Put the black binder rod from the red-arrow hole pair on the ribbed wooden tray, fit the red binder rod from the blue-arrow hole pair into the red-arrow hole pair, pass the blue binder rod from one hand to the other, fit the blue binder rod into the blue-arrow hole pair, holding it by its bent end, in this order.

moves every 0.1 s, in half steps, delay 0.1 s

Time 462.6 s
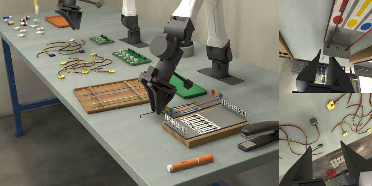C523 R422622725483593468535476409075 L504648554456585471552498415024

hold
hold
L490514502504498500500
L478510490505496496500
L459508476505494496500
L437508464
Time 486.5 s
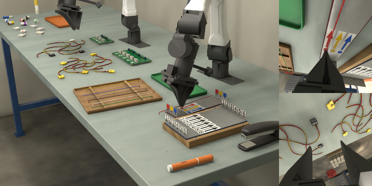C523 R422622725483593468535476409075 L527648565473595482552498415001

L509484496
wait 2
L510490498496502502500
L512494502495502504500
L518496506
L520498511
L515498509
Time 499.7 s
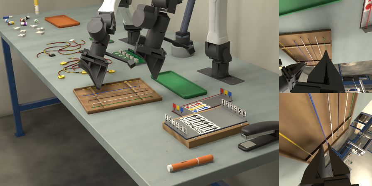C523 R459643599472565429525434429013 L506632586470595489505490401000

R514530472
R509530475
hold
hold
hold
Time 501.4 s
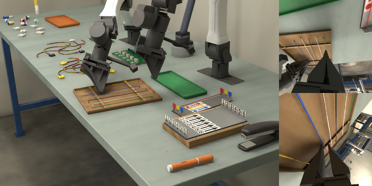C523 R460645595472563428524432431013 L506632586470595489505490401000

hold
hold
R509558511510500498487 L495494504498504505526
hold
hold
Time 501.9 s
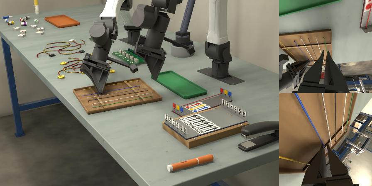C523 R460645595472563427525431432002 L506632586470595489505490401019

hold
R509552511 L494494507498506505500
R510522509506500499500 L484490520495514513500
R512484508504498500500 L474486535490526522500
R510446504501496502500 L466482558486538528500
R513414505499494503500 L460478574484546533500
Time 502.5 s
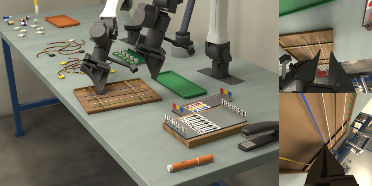C523 R460645595472562427525431432001 L505632589466593489500488401026

R513402521502480504500 L457476583482548534500
R514396533501468506500 L456478586482550534500
R515398535497460508500 L459480587482550534500
R516414537497458508500 L460482589482548534500
R511444541499460509500 L462482584479546533500
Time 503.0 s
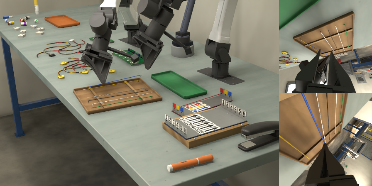C523 R462634598479563425534433434001 L499629605448585493476477406026

R511472545504464509500 L461480582477546534500
R515490550508464508500 L460478580477544534500
R520492552509464507500 L462476579477544534500
R522482552509464505500 L463476581477544534500
R519474555507464506500 L461476582478544535500
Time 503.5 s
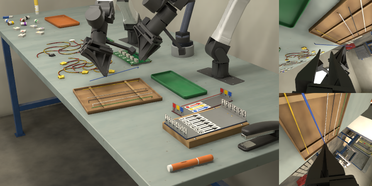C523 R464633605491565424548436440001 L494627622434575502455462419026

R521466565508460508500 L462476584478544535500
R522464578508452509500 L463474583478544535500
R525466585510446509500 L463474583478544535500
R529466590511440511500 L463474583479544537500
R529460588509438511500 L462480585478546535500
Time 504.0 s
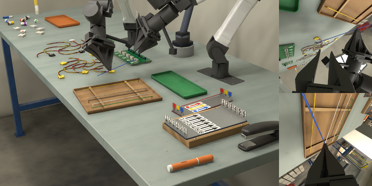C523 R467630614505568427564442450001 L489624639424563516442446439026

R530456587507436512500 L462486585479546533500
R533456588509436511500 L466486579482542529500
R534458590509436511500 L469486570485536526500
R532456591509436511500 L476488562488532523500
R530450587507438510500 L481488562490532522500
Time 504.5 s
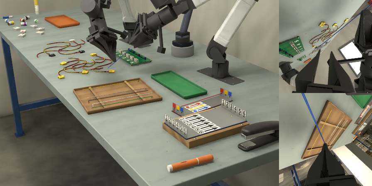C523 R472627627523574437581450470001 L484622655422554531438433460026

R532446580504440509500 L482488571488536523500
R532444571501446508500 L482488586485542526500
R528446556499456507500 L480482596484546529500
R522452541496466506500 L477476599485546530500
L477476588488542529500
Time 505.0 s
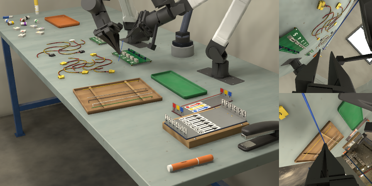C523 R476624639536579450589455493001 L482620668424547544440423478026

R511462515494484502500 L478478577489536524500
L481480562492530521500
L482482551
L483478537497516514500
R508470503
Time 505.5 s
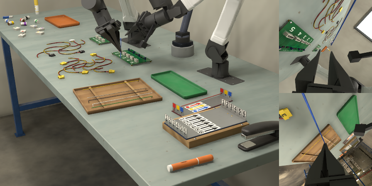C523 R477623641538579452590456499001 L480621678429545554443418493026

hold
hold
hold
hold
L479480507503504507500
L466480501505504507500
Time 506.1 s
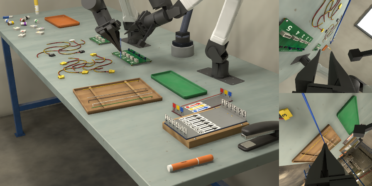C523 R477623641538580453590456499001 L479620680429544555445417495026

L455482497
L449486493505502507500
L455492497505502507500
L462498503502502506500
L473496507
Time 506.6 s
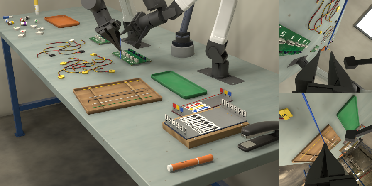C523 R477623641538580453590456499001 L474621677429543555445417493026

hold
hold
hold
hold
hold
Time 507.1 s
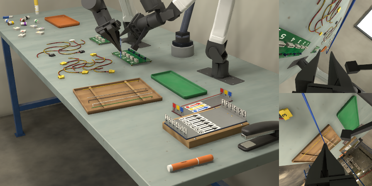C523 R477623641538579453590456499001 L473622678429544555444417493026

L486484504502502506474
hold
hold
L489486505502502506500
hold
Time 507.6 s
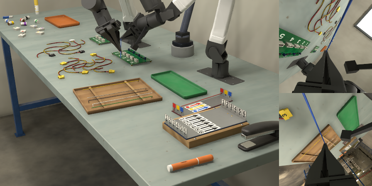C523 R477623641538580453590456499001 L472622678429543555445417493001

hold
R507470501493498499529
hold
hold
hold
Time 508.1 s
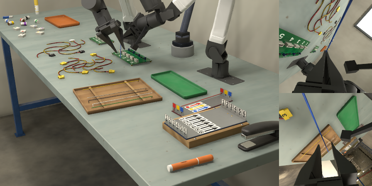C523 R477623641538579453590456499030 L472622678429543556445417493001

R503466503
R486448519494498501500
R465428535493500503500
R449422543492506508500
R434426543488516512500 L491488499502500504500
R428440539487522516500 L498496475509490496500
R428464541489528520500 L507502445515478489500
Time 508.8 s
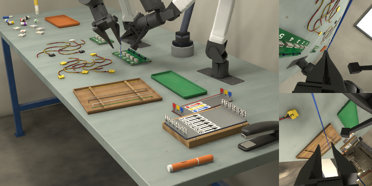C523 R471617645536579451590458497030 L472622678429543556445417493001

R415484551492536523500 L509502409522466484500
R397494563491544525500 L511500387525458483500
R379492578490550528500 L506496376527454482500
R368486584487554531500 L500492376530454483500
R368480584486554534500 L500496376530454483500
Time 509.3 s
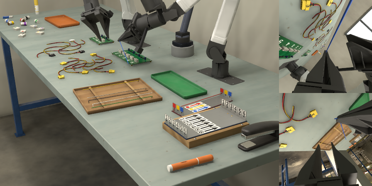C523 R458615657518581445592466480030 L471620662420541545445420475001

R375482584486552534500 L499498381529454481500
R375484584486552534500 L500502398525460483500
R374486586488552533500 L497502416522466484500
R373486589488552533500 L494502431521472487500
R372482591488552533500 L494506435519474488500
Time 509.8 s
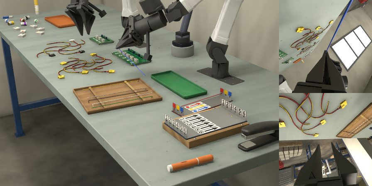C523 R437614675487579440586479454030 L470621639414543526450430449001

R372480593487552536500 L495510422522470484500
R374480597487552536500 L494512405523464484500
R374480597487552536500 L495508400522462484500
R375480594487552536500 L494504409519464488500
R374478593487552536500 L497504421517468489500
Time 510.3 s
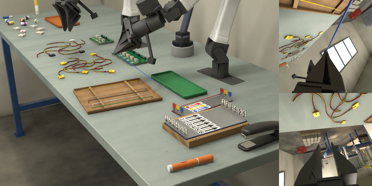C523 R416614693457572446571490430030 L470621623413547512458439433001

R378478591489550535500 L498504425517468489500
R384490590489548531500 L499504411519462488500
R393502587491546525500 L498504392521456487500
R412508579495540519500 L497506375522450484500
R432512566497532514500 L498512366525446483500
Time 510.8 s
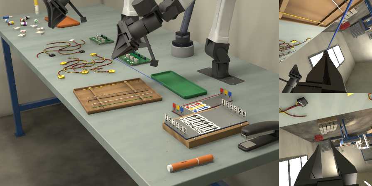C523 R396614710432562460549496413030 L469621607414551499470447421001

R454514546498522510500 L500516363527446482500
L504520366527444482500
R485514515 L508526371529444481500
R490512507500506500500 L510532374528444479500
L512536375528444479500
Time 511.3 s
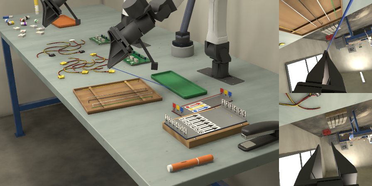C523 R388614718424557468538498407030 L467621582421558480493459409001

L516542374530444479500
L519546377530444479500
L520548378530442479500
L516546380530442479500
L517546382528444479500
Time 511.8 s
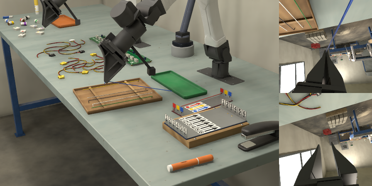C523 R387614719424556468537498407030 L467625558434567466519471406001

L523544380523446484500
L538544380519448488500
L551548380512452493500
L561552383506458498500
L562566406506472498500
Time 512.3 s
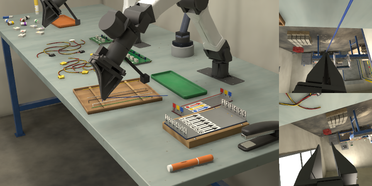C523 R387614719424556468537498407030 L468628533448573455545479413001

L558576432506486498500
L544574455506494498500
L530566474504500498500
L518556490504502498500
hold
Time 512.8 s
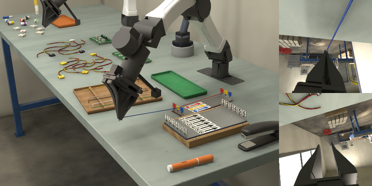C523 R387614719424556469537498407030 L479637520456575451556480419001

L500536500504504498500
hold
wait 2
L492526508504506500500
L489524515507508501500
L487524516
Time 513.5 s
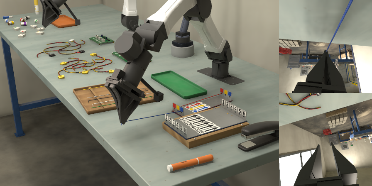C523 R387614719424557469537498407030 L480639520456575452556481419001

L492526517
L497530514
L501534517507504497500
L503534516
L502530514507504497500
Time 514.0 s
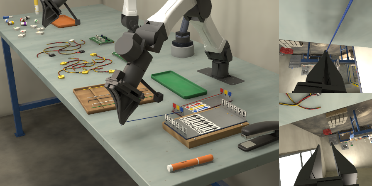C523 R387614719424557469537498407030 L479641522454576454554483418001

L503532516
L504532516507504495500
L505536517
L505534517507504495500
L505534517507504495500
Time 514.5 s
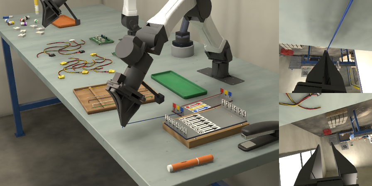C523 R387614719424557469537498407030 L480643523455578455554484417001

L505534517507504495500
hold
hold
L500524511
hold
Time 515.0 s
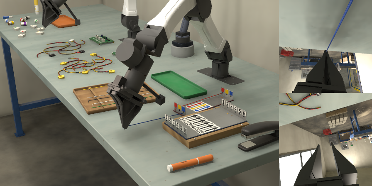C523 R387614719424557469537498407030 L481645524456579457554484417001

hold
L503502497498500496500
L505486485493496494500
L503482481
L503484481
L506502493499498494500
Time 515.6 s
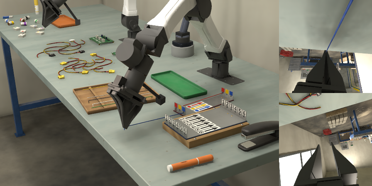C523 R387614719424557469537498407030 L481644523457579456554483418001

L514528507505498491500
L520542516508500488500
L520546517508500488500
L522550521510500487500
L522550521
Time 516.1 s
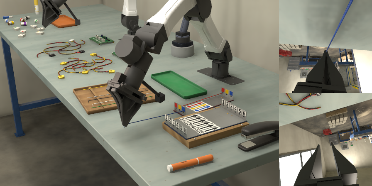C523 R387614719424557469537498407030 L482643522458578454555482419001

L519544520509500490500
L519542518509500490500
L515536515
hold
hold
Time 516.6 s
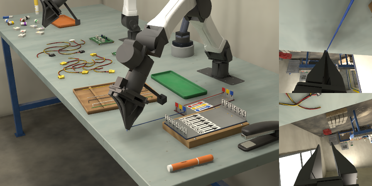C523 R387614719424557469537498407030 L483646524460581456555482418001

hold
hold
L518502507501502502500
L527478506496504510500
L546472517497504514500
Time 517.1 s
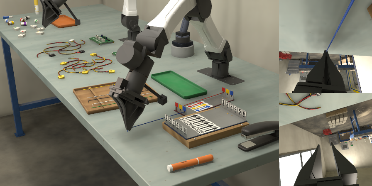C523 R387614719424557469537498407030 L484647525461581456555482418001

L560464529498504516500
L567460530499504518500
L566468537498506516500
L564478544501506513500
L565484551502506510500
